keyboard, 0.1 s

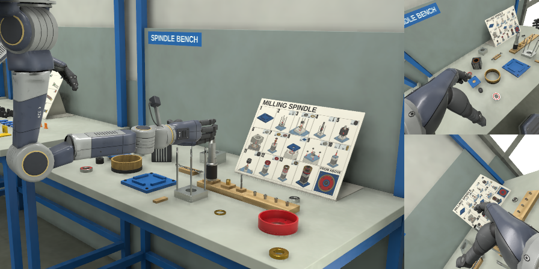R -29 293 1461, 8 2 100, 100 0 -8, 96, tips 15 -22 117, 21 116 118, 4 117 120, -13 117 116, -28 114 95. L -525 229 1766, 18 94 -29, -86 0 -51, 96, tips 15 12 123, 21 -106 124, 4 -106 125, -13 -107 122, -28 -104 102. Base. Camera 1382, 0 22 98, 100 -1 0

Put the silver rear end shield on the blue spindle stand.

R> f15 w1
